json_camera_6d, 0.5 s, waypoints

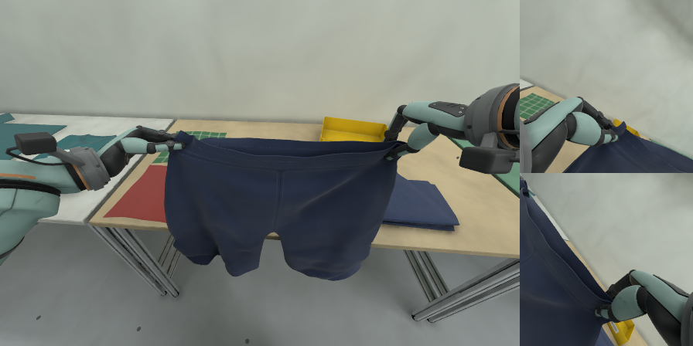R 209 -36 322, -10 52 85, -21 -85 49, 0, tips 13 32 105, 19 42 105, 3 39 105. L -142 -51 346, 97 1 26, 18 69 -70, 0, tips 14 -34 105, 18 -43 106, 3 -40 106. Base. Head 5 36. Camera 551, -1 -75 -66
{"right": {"position": [0.209, -0.036, 0.322], "rotation": [-0.973, 0.131, -0.191, -0.210, -0.846, 0.489], "gripper": 0.000, "thumb": [0.013, 0.032, 0.105], "index": [0.019, 0.042, 0.105], "middle": [0.003, 0.039, 0.105]}, "left": {"position": [-0.142, -0.051, 0.346], "rotation": [0.183, -0.723, -0.666, 0.182, 0.691, -0.699], "gripper": 0.000, "thumb": [0.014, -0.034, 0.105], "index": [0.018, -0.043, 0.106], "middle": [0.003, -0.040, 0.106]}, "base": [0.000, 0.000, 0.000], "head": [0.081, 0.621]}

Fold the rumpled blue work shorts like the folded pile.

{"right": {"position": [0.210, 0.029, 0.379], "rotation": [-0.981, 0.124, -0.147, -0.188, -0.776, 0.602], "gripper": 0.000, "thumb": [0.018, 0.068, 0.086], "index": [0.014, 0.017, 0.092], "middle": [0.005, 0.030, 0.099]}, "left": {"position": [-0.142, 0.014, 0.403], "rotation": [0.195, -0.747, -0.635, 0.172, 0.664, -0.728], "gripper": 0.000, "thumb": [0.018, -0.070, 0.085], "index": [0.015, -0.019, 0.093], "middle": [0.005, -0.029, 0.098]}, "base": [0.000, 0.000, 0.000], "head": [0.081, 0.622]}
